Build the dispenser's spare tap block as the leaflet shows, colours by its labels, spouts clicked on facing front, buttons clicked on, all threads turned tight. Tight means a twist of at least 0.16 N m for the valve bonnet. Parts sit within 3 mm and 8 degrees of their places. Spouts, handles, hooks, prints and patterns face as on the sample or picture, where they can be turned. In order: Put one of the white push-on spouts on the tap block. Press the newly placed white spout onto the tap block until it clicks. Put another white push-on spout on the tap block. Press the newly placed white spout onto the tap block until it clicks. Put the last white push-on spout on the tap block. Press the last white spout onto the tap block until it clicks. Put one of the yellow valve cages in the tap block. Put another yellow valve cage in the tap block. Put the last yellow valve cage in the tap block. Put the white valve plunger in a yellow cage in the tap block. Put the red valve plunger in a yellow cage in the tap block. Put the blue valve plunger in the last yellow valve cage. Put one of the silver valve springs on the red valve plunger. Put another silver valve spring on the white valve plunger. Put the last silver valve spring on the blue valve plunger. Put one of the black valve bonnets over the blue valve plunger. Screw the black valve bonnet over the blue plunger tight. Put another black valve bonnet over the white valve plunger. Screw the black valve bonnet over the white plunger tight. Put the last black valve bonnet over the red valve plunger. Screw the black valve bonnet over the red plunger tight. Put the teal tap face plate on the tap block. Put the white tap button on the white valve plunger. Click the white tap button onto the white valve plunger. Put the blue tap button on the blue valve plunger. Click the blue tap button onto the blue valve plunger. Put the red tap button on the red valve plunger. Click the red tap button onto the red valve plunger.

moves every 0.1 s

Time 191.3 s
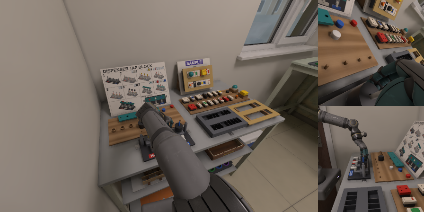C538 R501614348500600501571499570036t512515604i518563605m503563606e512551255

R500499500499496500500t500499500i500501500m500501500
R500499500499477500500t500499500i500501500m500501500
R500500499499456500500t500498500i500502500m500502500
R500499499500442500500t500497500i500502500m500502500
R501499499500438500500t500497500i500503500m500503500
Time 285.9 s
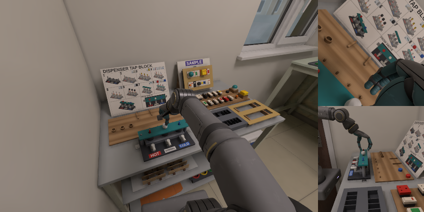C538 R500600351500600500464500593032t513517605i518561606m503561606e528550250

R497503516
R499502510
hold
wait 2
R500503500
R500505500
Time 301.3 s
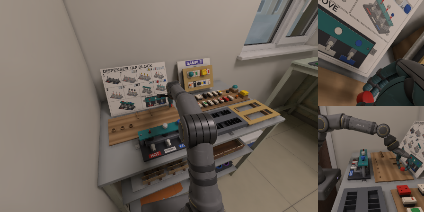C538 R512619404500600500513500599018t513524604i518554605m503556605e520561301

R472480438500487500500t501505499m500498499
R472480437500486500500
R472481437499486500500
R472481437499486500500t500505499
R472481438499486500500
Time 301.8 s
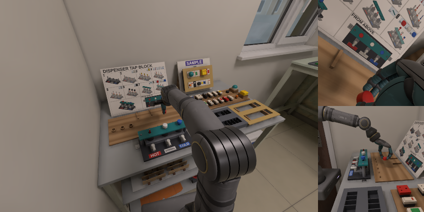C538 R500610378500600501494499600018t513524604i518554605m503556605e524550277

R472481438499486500500
R471481438499486500500
R472481438499486500500
R472481440499486500500
R475483445499487500500
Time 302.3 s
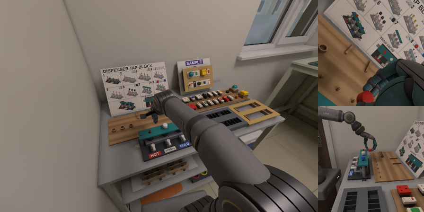C538 R488603353500600501474499597018t513524604i518554605m503556605e530549256

R481492458
R488502473
R494506487
hold
hold
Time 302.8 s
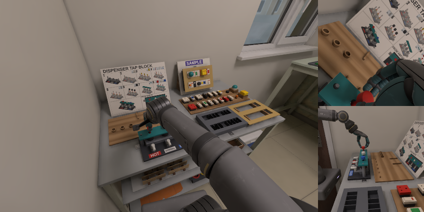C538 R483602341500600500467500594018t513524604i518554605m503556605e533550249

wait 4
R501500502
hold
hold
hold
R500500501
R500501501
R499502501500499500500
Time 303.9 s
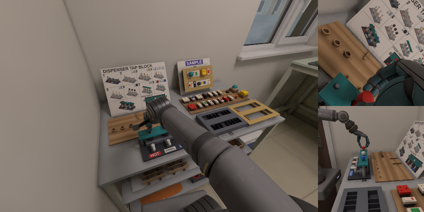C538 R483602341500600500467500594018t513524604i518554605m503556605e533550249

R500503500
R500505500
R500506500
R500506501
R500505501
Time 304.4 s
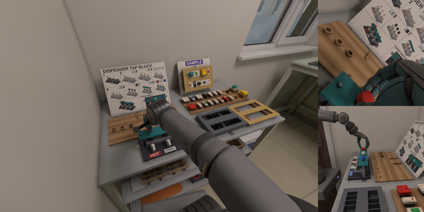C538 R482604341500600500466500594018t513524604i518554605m503556605e533550249

hold
R501501501
hold
hold
R501500501500498500500t499502500i500499500
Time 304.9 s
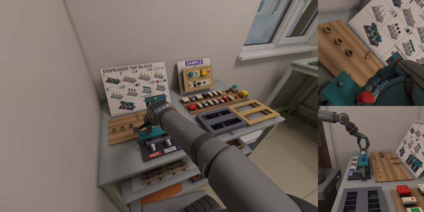C538 R483605341500600500466500594018t513524605i518554605m503556605e532550249

R500500501500497500500t500501500i500499500m500499500
R500499500500497500500t500499500i500501500m500501500
R500497500t500499500i500502500m500502500
R501491501t500498500i500503500m500503500
R501485502t500497500i500503500m500503500
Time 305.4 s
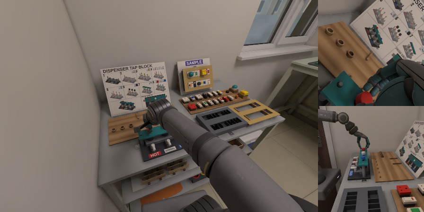C538 R482603341500600500463500593023t513522605i518557605m503558605e533550249

R500485506t500495500i500505500m500504500
R499488510
R498496517i500503500
R497501521
R498503517
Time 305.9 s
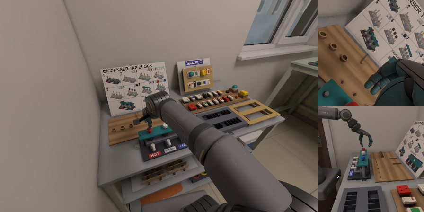C538 R482600346500600500463500593031t513517605i518561605m503562605e531549253

hold
R500500503
hold
hold
R500503501
R500505500
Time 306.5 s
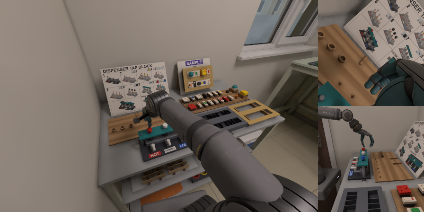C538 R481601347500600500463500593031t513517605i518561605m503562605e531549255

R501508500
R501509500
R501510500
R501512500t500499500
Rt500498500
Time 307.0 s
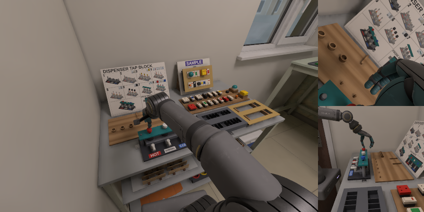C538 R481602347500600500463500593028t513520604i518561605m503562605e530549255

hold
Rt499494501
hold
Rt499492502
Rt499492502
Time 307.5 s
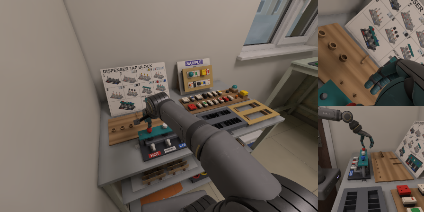C538 R481602347500600500463500593028t513520603i518561605m503562605e530549256

Rt498491502
R501507501t499486501i500505500m500505500
R501500500t499479500i500511500m500511500
R506490498500499500500t499474499i500513500m500513500
R516476493501498500500t499475498
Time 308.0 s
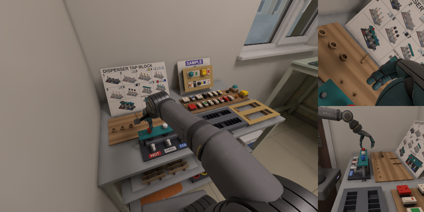C538 R482601347500600499463501593062t512498604i518573606m503573605e531549255

R526465490501495500500t500493500
R536465486501492500500t501506501
R542469484500488500500t501510501
R545473482500486500500
R542477483499487500500
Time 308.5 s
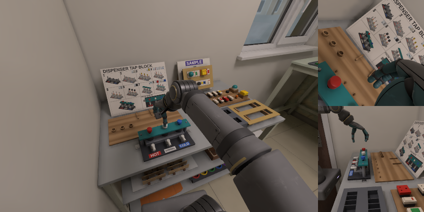C538 R498587340500600501450499587061t513502604i518575605m503576605e537552246

R534482487499489500500t500501500
R523488492499493500500
R512493496
R505497499
hold
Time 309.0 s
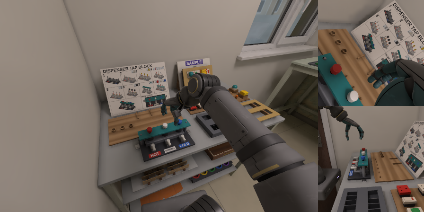C538 R505583337500600500443500582060t513502604i518575605m503576605e541553243

hold
hold
hold
hold
hold
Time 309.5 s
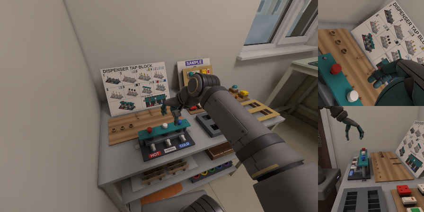C538 R505583337500600500443500582060t513503604i518575605m503576605e541553243

hold
hold
hold
hold
hold
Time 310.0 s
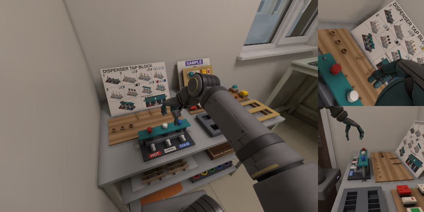C538 R505583337500600500443500582060t513503604i518575605m503576605e541553243

done
